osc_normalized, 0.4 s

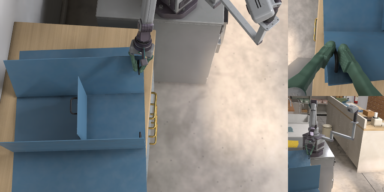R 380 221 186, 37 20 -91, 60 -79 7, 5. Camera 750 773 1925, -17 -25 -95, -76 65 -3

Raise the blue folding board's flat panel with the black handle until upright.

[0.102, 0.118, 0.030, -0.079, 0.061, -0.070, 0.96]
